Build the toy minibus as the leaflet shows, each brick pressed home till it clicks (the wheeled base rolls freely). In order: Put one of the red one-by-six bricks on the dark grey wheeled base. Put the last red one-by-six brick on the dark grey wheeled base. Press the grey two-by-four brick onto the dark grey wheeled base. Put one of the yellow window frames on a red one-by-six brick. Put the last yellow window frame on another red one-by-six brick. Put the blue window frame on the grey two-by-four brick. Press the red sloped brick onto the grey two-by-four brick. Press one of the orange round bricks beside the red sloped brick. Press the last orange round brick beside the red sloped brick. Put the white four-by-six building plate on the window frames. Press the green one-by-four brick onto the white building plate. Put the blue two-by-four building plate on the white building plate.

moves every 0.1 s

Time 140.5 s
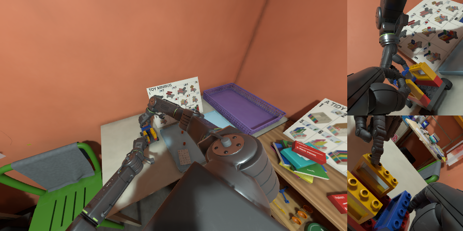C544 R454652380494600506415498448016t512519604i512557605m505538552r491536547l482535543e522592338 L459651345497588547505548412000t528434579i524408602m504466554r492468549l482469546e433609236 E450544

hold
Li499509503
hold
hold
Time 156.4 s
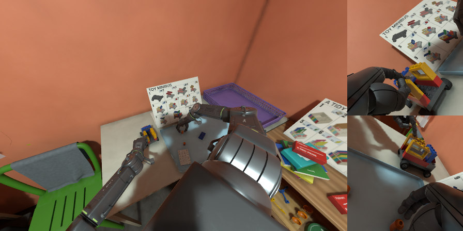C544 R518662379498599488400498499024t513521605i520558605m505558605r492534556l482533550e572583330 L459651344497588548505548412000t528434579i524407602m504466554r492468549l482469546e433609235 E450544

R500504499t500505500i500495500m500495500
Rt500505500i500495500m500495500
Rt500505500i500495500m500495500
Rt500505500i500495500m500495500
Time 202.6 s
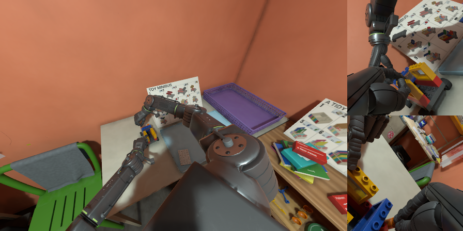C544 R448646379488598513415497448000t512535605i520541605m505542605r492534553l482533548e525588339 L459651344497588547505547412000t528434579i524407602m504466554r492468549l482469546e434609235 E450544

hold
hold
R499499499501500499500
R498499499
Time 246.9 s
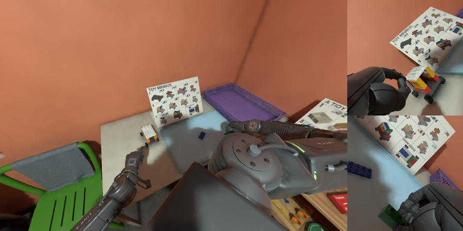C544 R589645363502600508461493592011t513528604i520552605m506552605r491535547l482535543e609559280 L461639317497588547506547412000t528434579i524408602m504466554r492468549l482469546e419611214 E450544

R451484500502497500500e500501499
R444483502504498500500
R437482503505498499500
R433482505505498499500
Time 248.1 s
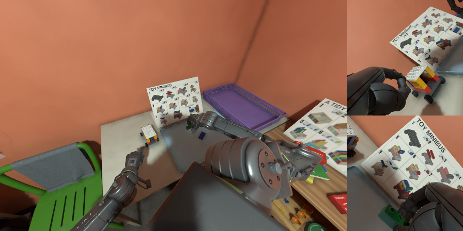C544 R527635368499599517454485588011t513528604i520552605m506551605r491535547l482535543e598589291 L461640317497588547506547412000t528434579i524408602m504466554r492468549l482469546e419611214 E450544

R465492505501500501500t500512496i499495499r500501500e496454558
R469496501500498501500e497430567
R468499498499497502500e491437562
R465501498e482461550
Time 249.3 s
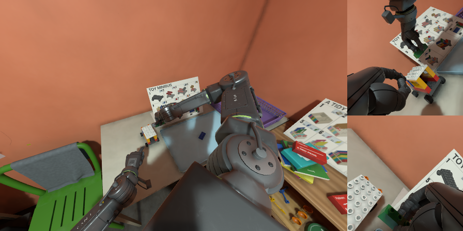C544 R478634372498600509449491586011t513528604i520552605m506552605r491536547l482535543e559554343 L461639317497588547506547412000t528434579i524408602m504466554r492468549l482469546e419611214 E450544

R434505503495497498500e433504516
R442506503496498498500
R458507502
R473509501
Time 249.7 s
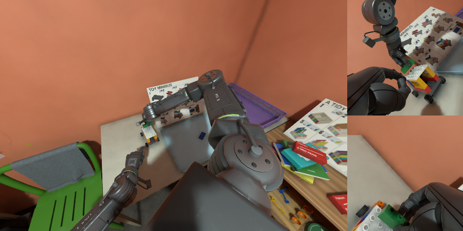C544 R460637373500600504448497585011t513528604i520552605m506552605r491536547l482535543e540555348 L461639317497588547506547412000t528434579i524408602m504466554r492468549l482469546e420611214 E450544

R486506500500499500500
hold
hold
hold
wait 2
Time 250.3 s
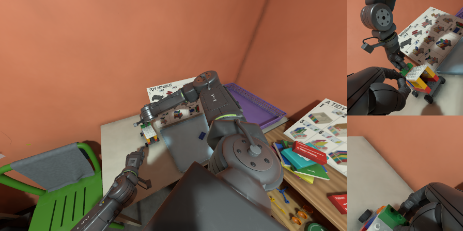C544 R458638373500600504447497585011t513528604i520552605m506552605r491536547l482535543e536556348 L461639317497588547506547412000t528434579i524408602m504466554r492468549l482469546e419611214 E450544

hold
R501499500
hold
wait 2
R501499498502501501500
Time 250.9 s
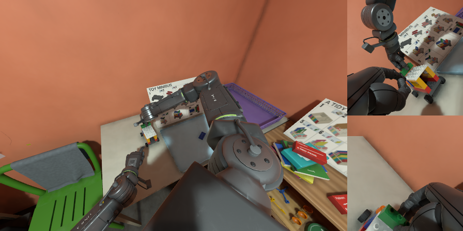C544 R458638374500600504447497585011t513528604i520552605m506552605r491536547l482535543e536556348 L461639317497588547506547412000t528434579i524408602m504466554r492468549l482469546e419611214 E450544

R502500498503502502500
R502501498503502502500
R502501498503502502500
R501501498
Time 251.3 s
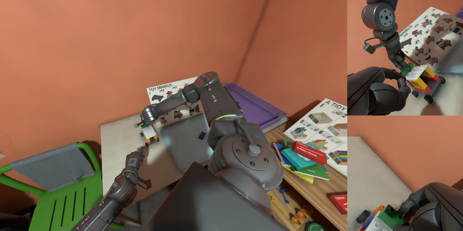C544 R458639373498600507449493586011t513528604i520552605m506552605r491536547l482535543e537557348 L461639317497588547506547412000t528434579i524408602m504466554r492468549l482469546e419611214 E450544

R501502498
R500502499t501511496m499494497
R500502499
hold
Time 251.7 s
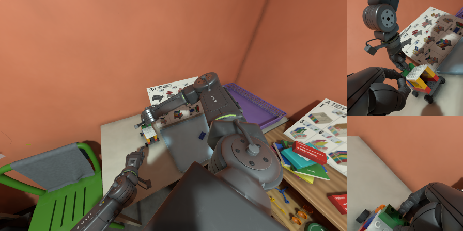C544 R458639373498600508449492586011t513528604i520552605m505551605r491536547l482535543e537558348 L461639317497588547506547412000t528434579i524408602m504466554r492468549l482469546e419611214 E450544

hold
hold
hold
R500498499
R500496499
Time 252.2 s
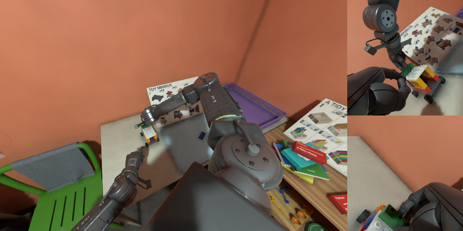C544 R458639374498600508449492586011t513528604i520552605m505551605r491536547l482535543e536558348 L461639317497588547506547412000t528434579i524408602m504466554r492468549l482469546e419611214 E450544

R500496499499499500500
R499497498499498499500
R499499498
R500500498
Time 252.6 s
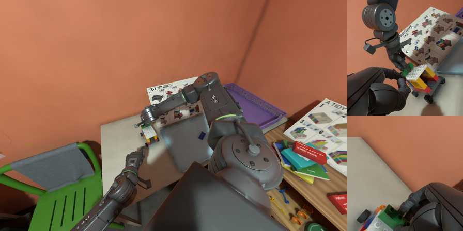C544 R458639373498600507448493585011t513528604i520552605m505551605r491536547l482535543e537558348 L461639317497588547506547412000t528434579i524408602m504466554r492468549l482469546e419611214 E450544

R500501499500499500500
R500502499
hold
hold
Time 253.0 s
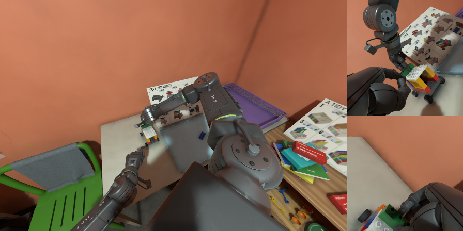C544 R458639373498600507447493585011t513528604i520552605m505551605r491536547l482535543e537558348 L461639317497588547506547412000t528434579i524408602m504466554r492468549l482469546e419611214 E450544

hold
R500502498501500500500t502520492i499490496m500490495r500500501l500499500
R500504498502500501500t504532484i498483493m499484492
R501506498503500502500t505536479i497481491m499482490
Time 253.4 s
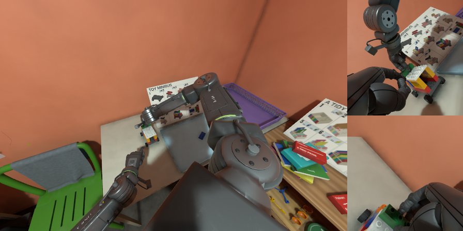C544 R458640374498600508447492585010t513528604i521551605m505551604r491536548l481535543e536558348 L461639317497588547506547412000t528434579i524408602m504466554r492468549l482469546e419611214 E450544

R501508498503500502500i496482492r500500499
R501509499t505537479i495483493m501484492
R501510499502500501500l501501500
Ri498481492m499483491
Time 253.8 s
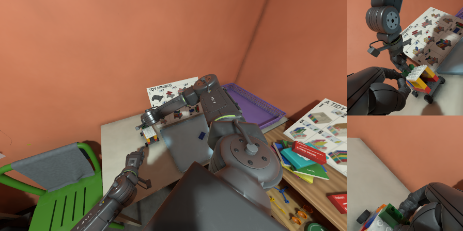C544 R458641374495599511448488584009t513529604i522551605m508551604r491536547l482535543e536560348 L461639317497588547506547412000t528434579i524408602m504466554r492468549l482469546e419611215 E450544

R500507498
R500505498499500499500
R499503498498499498500
R500502499497499498500
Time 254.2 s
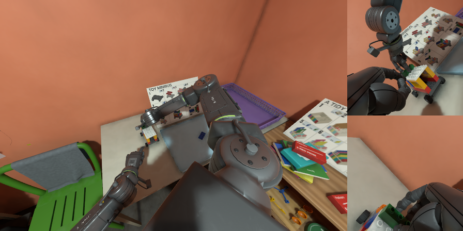C544 R458641374496599510448489585009t513529604i526550605m504550604r491536547l482535543e536560348 L461639317497588547506547412000t528434579i524408602m504466554r492468549l482469546e419611215 E450544

R500501499496499498500
hold
hold
R500502498499500499500t506536479i491481491
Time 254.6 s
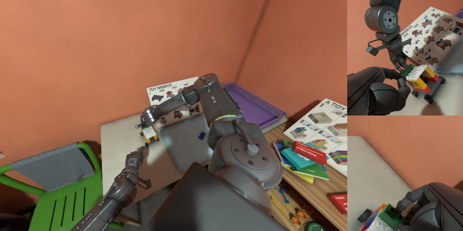C544 R458641374497600507447493585009t513528604i525550605m504550604r491536547l482535543e536559348 L461639317497588547506547412000t528434579i524408602m504466554r492468549l482469546e419611214 E450544

hold
hold
hold
hold
R501501499t503520492i498489496m501491496
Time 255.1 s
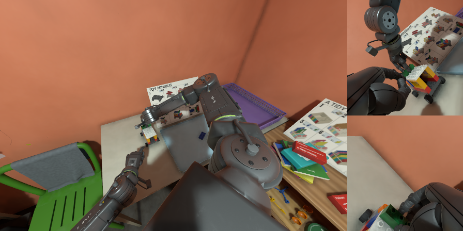C544 R458641374498600507447493585009t512529604i520551605m503550604r491536547l482535543e536559348 L461639317497588547506547412000t528434579i524408602m504466554r492468549l482469546e419611214 E450544

R501500499t501500500i501500500m500499500
Rt500499500i500501500m500501500
Rt500499500i500502500m499501500
R501499499t500499500i499502500m500502500
